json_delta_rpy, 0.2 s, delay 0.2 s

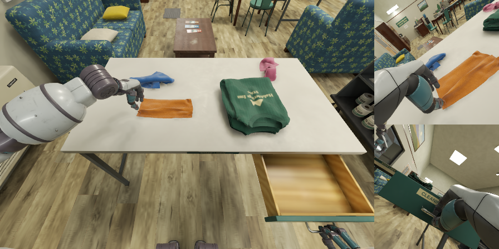R 175 -537 705, 76 3 -65, 65 1 76, 3, tips 21 47 153, 30 71 154, 5 71 155. L 692 238 894, 3 -1 -100, -99 13 -3, 30, tips 21 -32 153, 30 -83 154, 6 -83 154. Base. Head 0 55. Camera 193 0 1423, 57 0 -82, 0 -100 0

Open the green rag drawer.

{"right": {"position": {"x": -5.2, "y": 0.2, "z": 0.3}, "rotation": {"roll": 0.1, "pitch": 0.6, "yaw": 0.0}, "grip": 0.00}, "left": {"grip": 0.25}}
